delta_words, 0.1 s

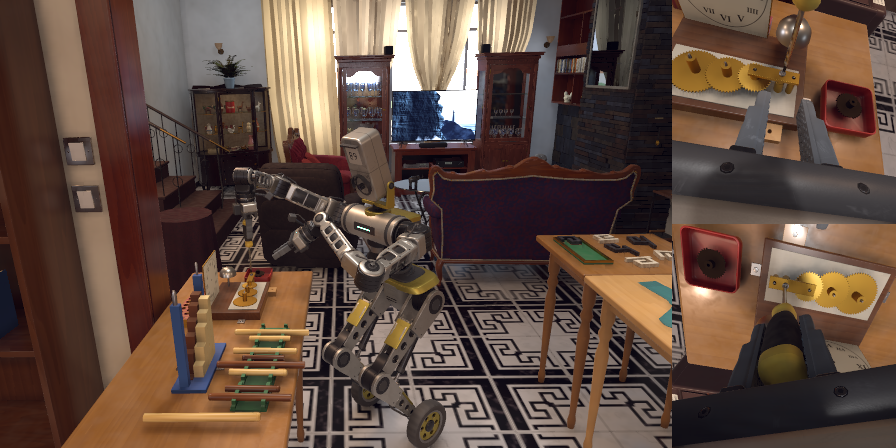R -322 536 1664, 0 100 2, 40 2 -91, 29. L -224 614 1662, -82 57 2, 2 0 100, 26. Base. Camera 1553, -1 29 96, 100 2 0

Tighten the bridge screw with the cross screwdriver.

R down 1 tipaway 0 close 10 L right 0
